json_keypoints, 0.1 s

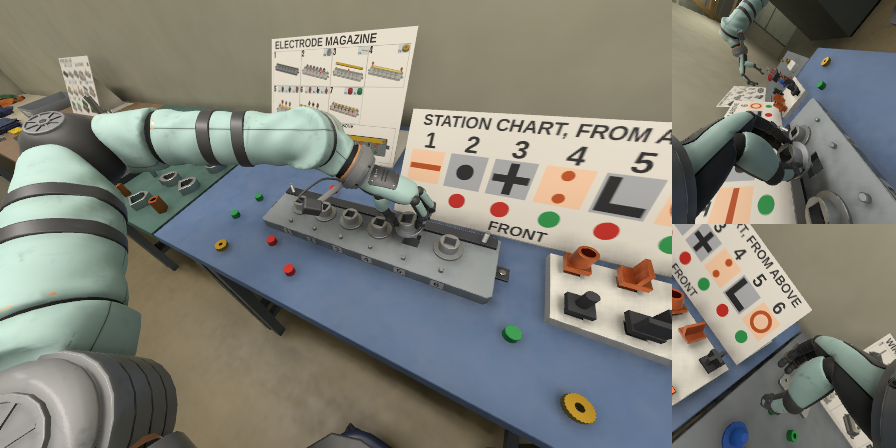R 565 -322 135, 0 0 -100, 98 21 0, 42, tips 13 12 104, 18 66 105, 3 66 106. L 510 117 79, 19 -18 -96, -14 97 -21, 23, tips 13 -22 104, 18 -57 105, 3 -58 105. Base. Head 30 32. Camera 237 44 387, 53 43 -73, 48 -86 -16
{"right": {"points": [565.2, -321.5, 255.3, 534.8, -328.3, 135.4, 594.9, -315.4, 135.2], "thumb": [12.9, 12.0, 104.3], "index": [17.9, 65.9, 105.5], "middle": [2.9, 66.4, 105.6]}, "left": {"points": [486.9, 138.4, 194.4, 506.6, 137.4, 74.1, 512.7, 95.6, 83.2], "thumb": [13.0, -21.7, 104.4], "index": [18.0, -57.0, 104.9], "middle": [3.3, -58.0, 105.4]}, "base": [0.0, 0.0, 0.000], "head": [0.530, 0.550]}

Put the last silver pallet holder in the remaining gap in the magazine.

{"right": {"points": [564.4, -320.9, 255.9, 534.1, -327.7, 136.0, 594.2, -314.9, 135.8], "thumb": [13.0, 12.1, 104.3], "index": [17.9, 66.0, 105.5], "middle": [2.9, 66.4, 105.5]}, "left": {"points": [485.6, 137.3, 180.6, 506.8, 127.5, 62.1, 510.6, 100.3, 68.4], "thumb": [14.9, -44.8, 96.3], "index": [17.1, -41.8, 100.1], "middle": [3.3, -48.7, 102.2]}, "base": [0.1, 0.0, 0.000]}
